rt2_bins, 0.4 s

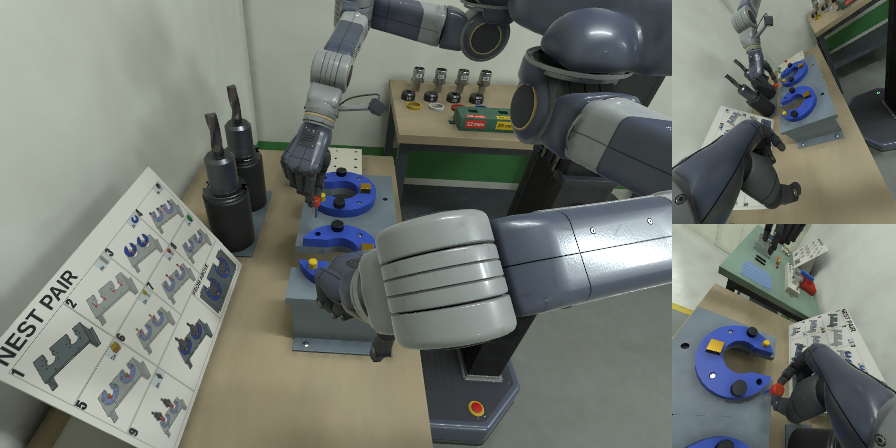R 437 141 224, 0 0 -100, 35 94 0, 7, tips 16 29 124, 17 59 125, 6 45 63, -10 43 56, -22 42 51. L 344 478 291, 0 0 -100, -34 94 0, 34, tips 15 -13 124, 15 -80 125, 6 -44 74, -10 -40 66, -21 -39 59. Base. Camera 379 738 656, 1 -77 -64, -100 -5 3

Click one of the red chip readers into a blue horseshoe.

0 120 145 118 128 128 130 255 128 128 128 128 128 128 128 128 128 128 128 128 128 128 128 128 128 128 128 128 128 166 128 128 128 128 128 128 128 128 128 128 128 128 128 128 128 128 128 128
